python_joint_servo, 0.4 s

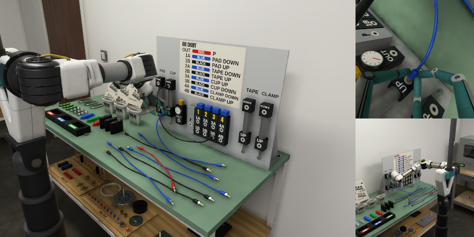R joints 88 -4 -112 72 61 -85 -15, 715 60 128, 48 -36 -80, -3 91 -42, 12, tips 0 -15 199, 8 10 198, -3 9 198. Torso joints 494. Base. Camera -223 -933 668, 67 63 -38, 69 -72 1
arm.servo_j([1.536, -0.066, -1.961, 1.262, 1.065, -1.486, -0.253])
arm.gripper.move(0.012)
arm.move_thumb(0.000, -0.015, 0.199)
arm.move_index(0.008, 0.010, 0.198)
arm.move_middle(-0.003, 0.009, 0.198)
torso.move(0.494)
base.move(0.000, 0.000, 0.000)

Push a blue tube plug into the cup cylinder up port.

arm.servo_j([1.528, -0.110, -1.915, 1.155, 1.176, -1.535, -0.333])
arm.gripper.move(0.029)
arm.move_thumb(0.000, -0.022, 0.200)
arm.move_index(0.018, 0.011, 0.199)
arm.move_middle(-0.016, 0.011, 0.199)
